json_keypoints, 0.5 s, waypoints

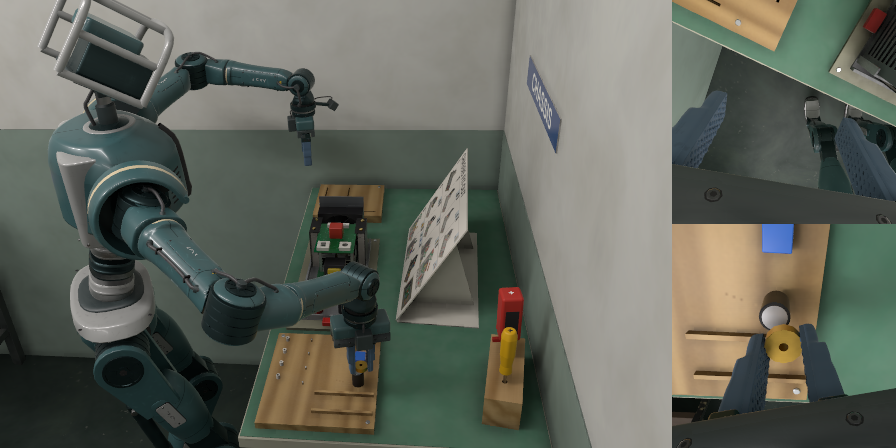R 402 -395 61, -1 0 -100, 98 -18 -1, 25. L 524 298 214, 0 0 -100, -24 -97 0, 84. Base. Camera 44 -1335 995, 28 81 -51, 94 -35 -4
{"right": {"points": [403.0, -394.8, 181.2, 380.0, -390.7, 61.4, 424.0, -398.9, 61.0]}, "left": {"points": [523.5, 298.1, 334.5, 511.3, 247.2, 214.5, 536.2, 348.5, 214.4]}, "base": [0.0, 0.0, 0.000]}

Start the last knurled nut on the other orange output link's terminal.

{"right": {"points": [417.7, -329.1, 190.4, 407.7, -333.5, 70.5, 425.7, -324.5, 70.3]}, "left": {"points": [523.5, 298.1, 334.6, 511.3, 247.1, 214.7, 536.3, 348.5, 214.6]}}
